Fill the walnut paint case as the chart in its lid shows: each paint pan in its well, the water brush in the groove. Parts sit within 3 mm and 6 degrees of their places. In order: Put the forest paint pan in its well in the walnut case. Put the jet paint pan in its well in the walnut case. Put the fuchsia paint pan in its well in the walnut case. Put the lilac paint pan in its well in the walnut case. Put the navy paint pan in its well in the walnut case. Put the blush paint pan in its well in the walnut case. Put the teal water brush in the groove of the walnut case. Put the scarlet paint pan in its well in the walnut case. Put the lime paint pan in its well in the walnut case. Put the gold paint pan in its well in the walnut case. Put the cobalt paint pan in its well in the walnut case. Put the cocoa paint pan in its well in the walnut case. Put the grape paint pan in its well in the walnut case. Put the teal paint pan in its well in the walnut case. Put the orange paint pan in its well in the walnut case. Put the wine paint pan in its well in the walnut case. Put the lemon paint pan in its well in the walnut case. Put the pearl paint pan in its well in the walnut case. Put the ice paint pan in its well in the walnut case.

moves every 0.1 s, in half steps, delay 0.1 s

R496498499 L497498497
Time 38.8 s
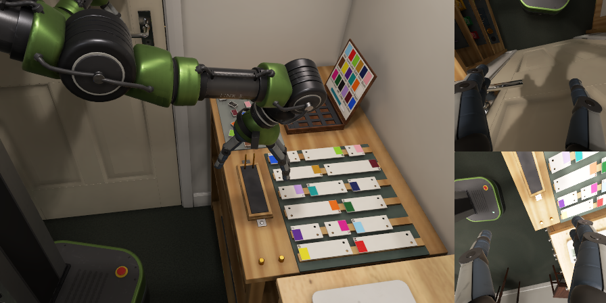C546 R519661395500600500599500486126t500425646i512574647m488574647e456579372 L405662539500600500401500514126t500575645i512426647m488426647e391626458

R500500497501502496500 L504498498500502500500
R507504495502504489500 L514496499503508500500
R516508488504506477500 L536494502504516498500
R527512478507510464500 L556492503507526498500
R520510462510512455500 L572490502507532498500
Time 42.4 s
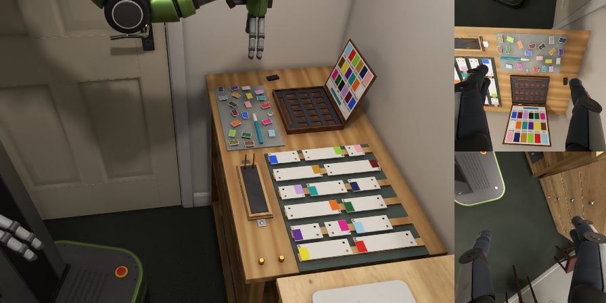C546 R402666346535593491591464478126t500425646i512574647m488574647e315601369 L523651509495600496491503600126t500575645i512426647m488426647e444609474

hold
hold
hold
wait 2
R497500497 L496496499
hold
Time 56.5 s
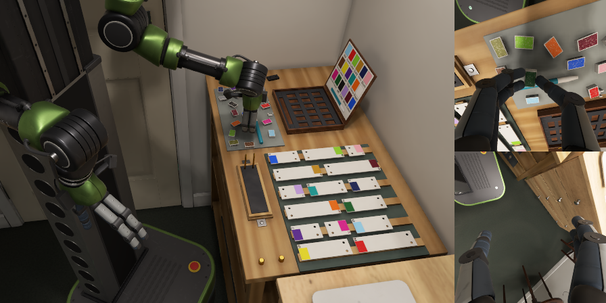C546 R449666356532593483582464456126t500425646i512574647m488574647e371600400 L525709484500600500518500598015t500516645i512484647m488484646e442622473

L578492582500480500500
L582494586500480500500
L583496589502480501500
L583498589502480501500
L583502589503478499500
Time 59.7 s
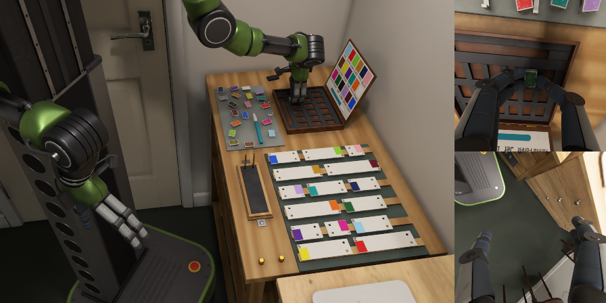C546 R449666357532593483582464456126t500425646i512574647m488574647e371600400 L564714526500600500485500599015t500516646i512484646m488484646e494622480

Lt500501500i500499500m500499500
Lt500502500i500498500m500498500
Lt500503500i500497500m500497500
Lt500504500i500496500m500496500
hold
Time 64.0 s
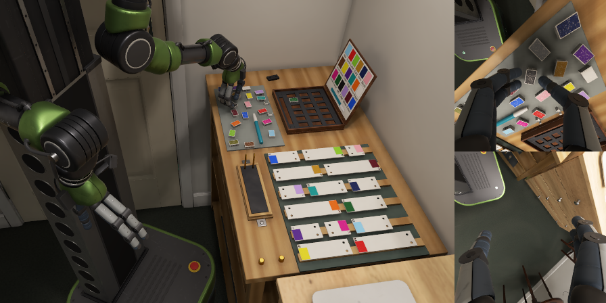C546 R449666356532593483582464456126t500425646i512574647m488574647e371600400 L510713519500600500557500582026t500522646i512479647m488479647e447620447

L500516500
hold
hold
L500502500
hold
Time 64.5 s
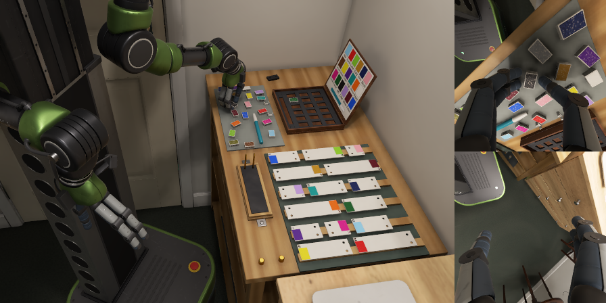C546 R449666356532593483582464456126t500425646i512574647m488574647e371600400 L510716519500600500557500582026t500522646i512479647m488479647e448621448

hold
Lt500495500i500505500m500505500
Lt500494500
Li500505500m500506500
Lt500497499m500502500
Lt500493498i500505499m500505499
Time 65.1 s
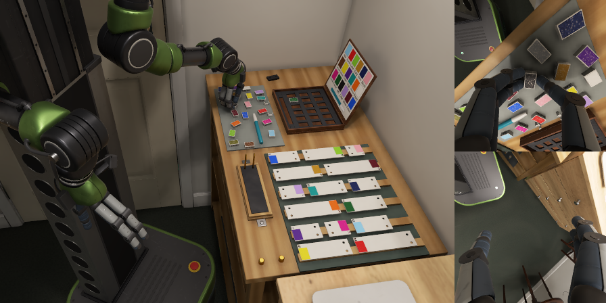C546 R449666357532593483582464456126t500425646i512574647m488574647e371600400 L511716519500600501557499582018t500518646i512483647m488483647e448621448

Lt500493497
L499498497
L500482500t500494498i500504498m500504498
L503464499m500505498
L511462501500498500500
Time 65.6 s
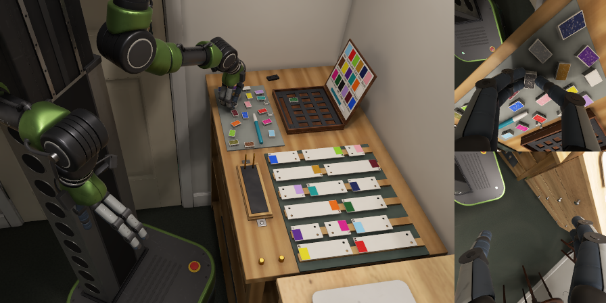C546 R449666356532593483582464456126t500425646i512574647m488574647e371600400 L510714519500600500557500582015t500516645i512484647m488484647e448620448

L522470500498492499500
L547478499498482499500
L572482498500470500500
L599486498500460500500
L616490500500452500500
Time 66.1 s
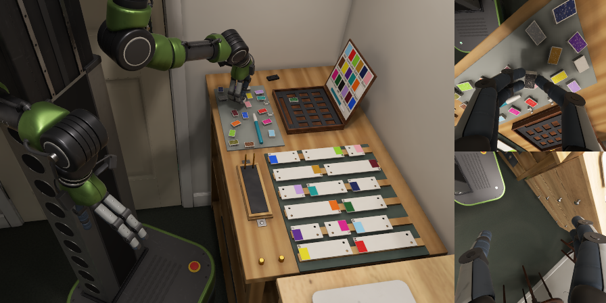C546 R449666356532593483582464456126t500425646i512574647m488574647e371600400 L519709518500600500547500588015t500516645i512484646m488484647e447621452

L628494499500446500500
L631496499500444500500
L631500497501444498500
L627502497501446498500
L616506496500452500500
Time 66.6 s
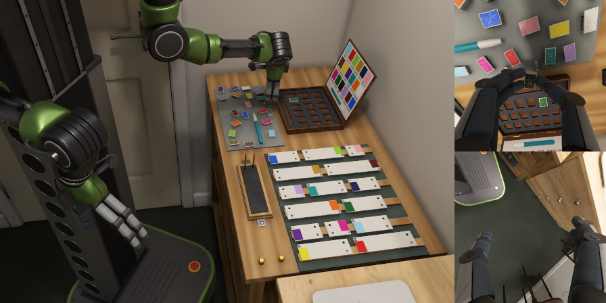C546 R449666357532593483582464456126t500425646i512574647m488574647e372600400 L546708518500600500509500600015t500516645i512484646m488484647e465626469

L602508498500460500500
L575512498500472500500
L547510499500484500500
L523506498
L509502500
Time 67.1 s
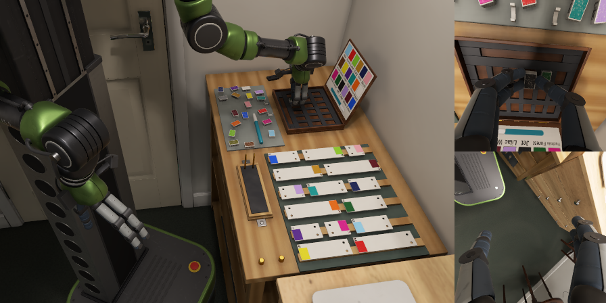C546 R450666357531593483583464456126t500425646i512574647m488574647e372600400 L564711518500600500486500599015t500516645i512484646m488484647e489623477

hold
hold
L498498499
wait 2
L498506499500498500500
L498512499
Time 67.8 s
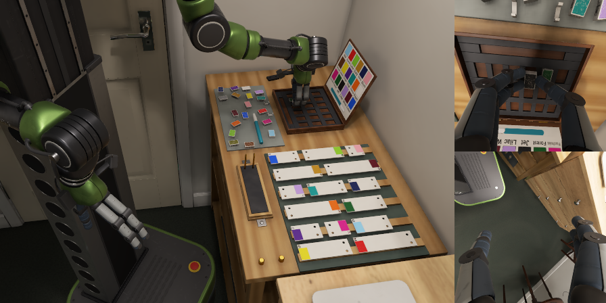C546 R449666357532593483582464456126t500425646i512574647m488574647e371600400 L565711518500600500485500599015t500516645i512484646m488484647e491623477

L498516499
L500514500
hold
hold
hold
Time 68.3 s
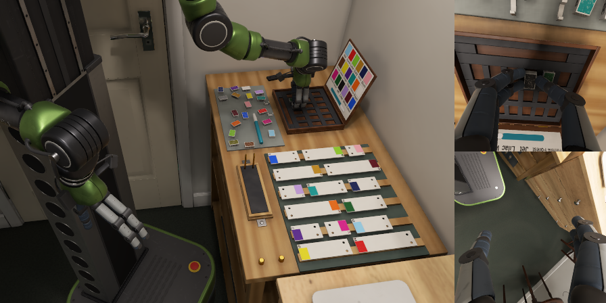C546 R449666357532593483582464456126t500425646i512574647m488574647e371600400 L565714518500600500484500599015t500516645i512484646m488484647e492623478

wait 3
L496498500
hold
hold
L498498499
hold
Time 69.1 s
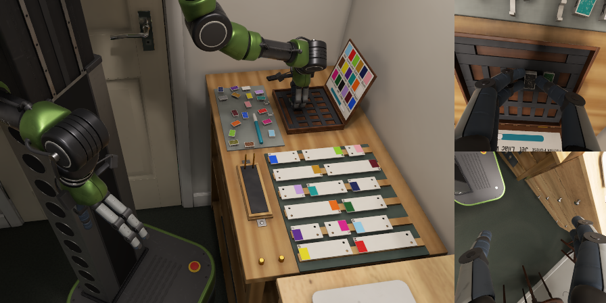C546 R449666357532593483582464456126t500425646i512574647m488574647e371600400 L564714518500600500484500599015t500516645i512484646m488484647e492623478

hold
Lt500498499i500502499m500503499
Lt500499500i500501500m500501500
L498496499t500501500i500499500m500498500
Lt500503500i500497500m500497500
L498498499t500503500i500497500m500497500
hold
Lt500502500
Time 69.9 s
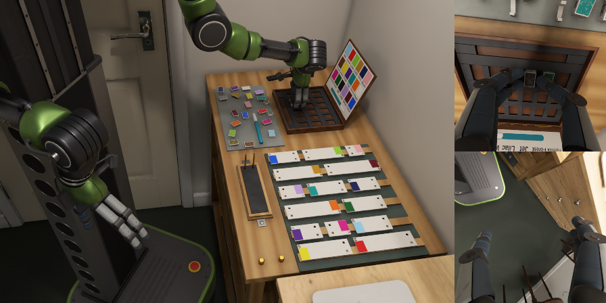C546 R449666357532593483582464456126t500425646i512574647m488574647e371600400 L564713518500600500484500599020t500519645i512482646m488481647e492623478

hold
L500496500t500502500
L500492500t500502500
L498486499
L496482498
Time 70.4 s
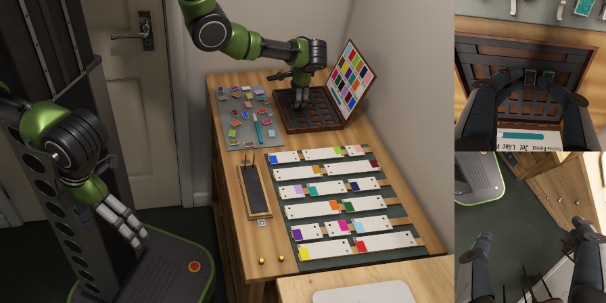C546 R449666357532593483582464456126t500425646i512574647m488574647e371600400 L565713518500600500484500599023t500521645i512481646m488480647e492623478

L486474488500496500500
L470468476500490500500i500499500
L449470459500484500500
L432476443500478500500
L421488434500474500500
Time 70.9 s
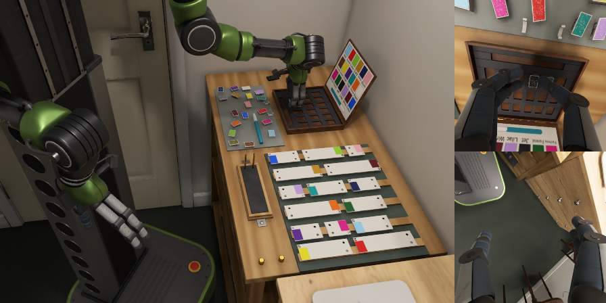C546 R449666357531593483583464456126t500425646i512574647m488574647e371600400 L559707514500600500478500598024t500521645i512480646m488480647e485624475

L414498430500470500500
L419508434498472499500
L427518441498476499500
L445522454500482500500
L462524469
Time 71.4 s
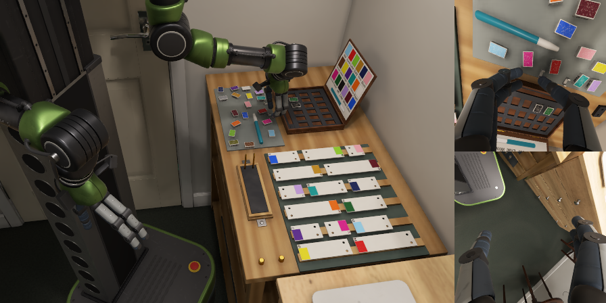C546 R449666356532593483582464456126t500425646i512574647m488574647e371600400 L542708500501600500459500591024t500521645i512480646m488480647e469626471

L479518483499494502500
hold
hold
hold
hold
hold
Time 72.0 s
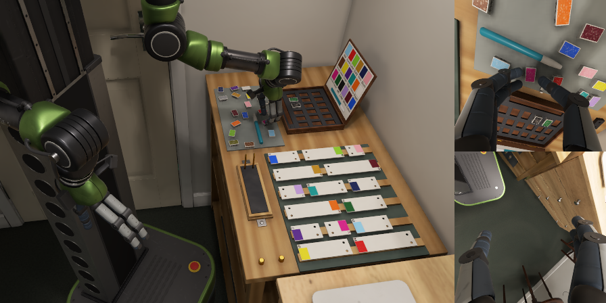C546 R449666357532593483582464456126t500425646i512574647m488574647e371600400 L539711497500600500456500590024t500521645i512480646m488480647e466626470

hold
L500500500
hold
L502500501
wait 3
L498510499
L498522499
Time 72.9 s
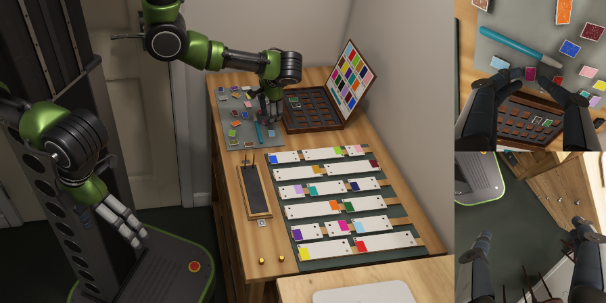C546 R449666357532593483582464456126t500425646i512574647m488574647e371600400 L539711497500600500456500590024t500521645i512480646m488480647e467626471

L498526499
L500524500
L500514500
hold
hold
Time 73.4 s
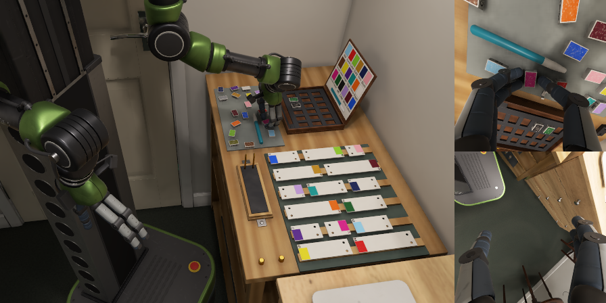C546 R449666357532593483582464456126t500425646i512574647m488574647e371600400 L539716497500600500456500590024t500521645i512480646m488480647e468626471

Lm500499500
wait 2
Lt500496501i500505500m500505500
hold
Lt500496500i500505500m500505500
Lt500497499m500503499
Lt500494497i500504498m500505498
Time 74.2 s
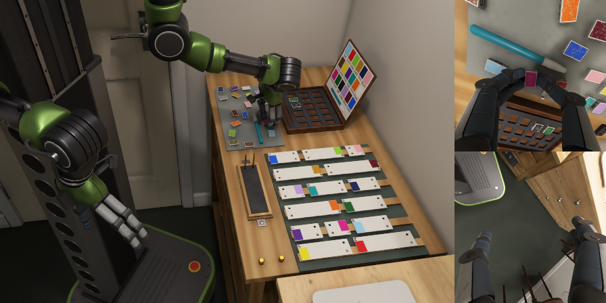C546 R449666356532593483582464456126t500425646i512574647m488574647e371600400 L539716497500600500456500590017t500518646i512484647m488484647e468626471

Lt500494498
L501490498i500504499
L500472500
L501462503
L505464512500502500500
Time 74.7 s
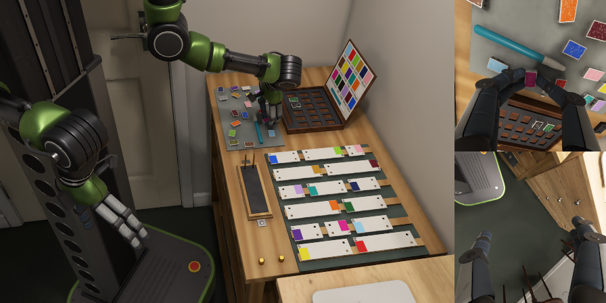C546 R449666357532593483582464456126t500425646i512574647m488574647e371600400 L539713497500600500456500590015t500517645i512484647m488485646e468626471

L516474526500506500500
L531480549500512500500
L548484573500518500500
L561488593500522500500
L567494603501526498500
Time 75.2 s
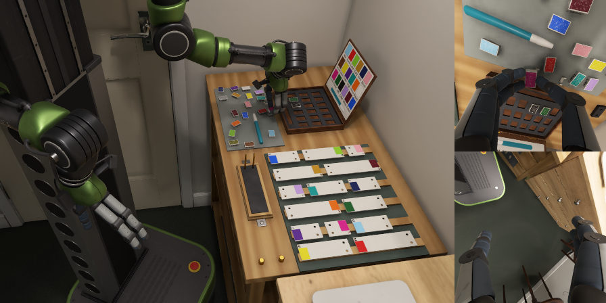C546 R449666356532593483582464456126t500425646i512574647m488574647e371600400 L545708506500600499463501593015t500517645i512484647m488485646e471626471

L569498607503528499500
L565504602503526499500
L561508593503522499500
L547512575501518498500
L534512553501512498500
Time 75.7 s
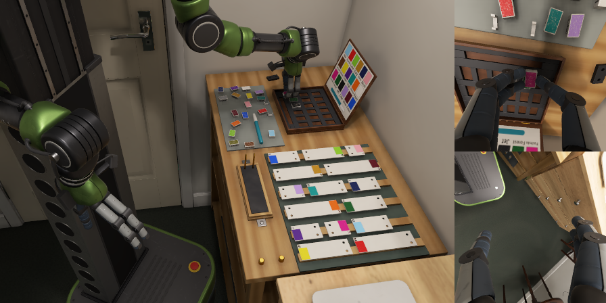C546 R449666357532593483582464456126t500425646i512574647m488574647e372600400 L559709528500600500481500598015t500517645i512484647m488485646e487624478

L519510530
hold
hold
hold
L498498499
hold
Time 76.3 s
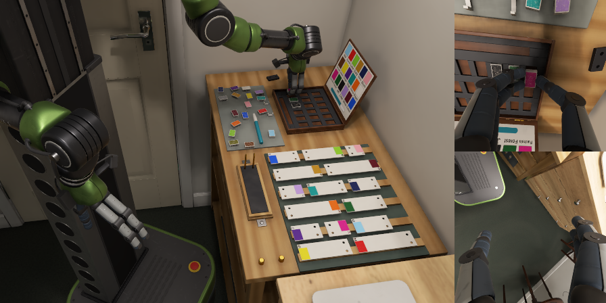C546 R449666357532593483582464456126t500425646i512574647m488574647e371600400 L563711533500600500485500599015t500517645i512484647m488485646e493622482

hold
L500506500500502500500
L500512500i500505498
L501514498
L499512497
L498508499
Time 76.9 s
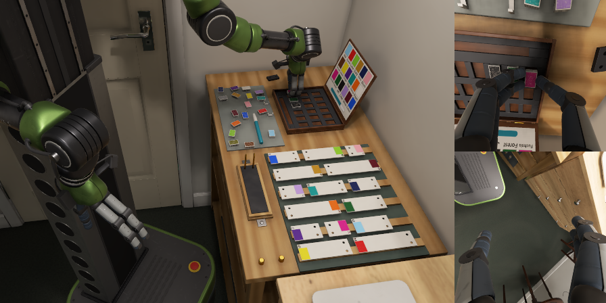C546 R449666357532593483582464456126t500425646i512574647m488574647e371600400 L563713533500600500485500599015t500517645i512485646m488485646e494622482

L498504499
hold
hold
Lt500496499i500503499m500503499
Lt500499500i500501500m500501500
L498496499t500501500i500499500m500499500
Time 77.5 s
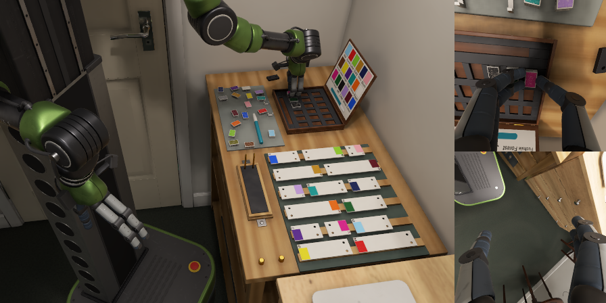C546 R449666357532593483582464456126t500425646i512574647m488574647e371600400 L563714533500600500485500599015t500517645i512485646m488485646e495622483

Lt500502500i500498500m500498500
Lt500503500i500497500m500497500
hold
Lm500498500
Lt500503500i500498500
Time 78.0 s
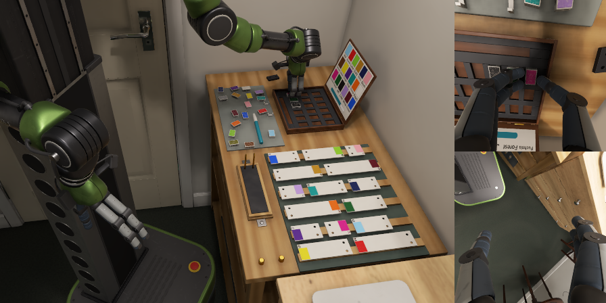C546 R449666357532593483582464456126t500425646i512574647m488574647e371600400 L563713533501600500485500599020t500520645i512482646m488482646e494622483

hold
L498496499i500498500m500498500
L498490499
L498482499t500502500m500499500
L491474500t500500501
L467468503502496501500t500499500
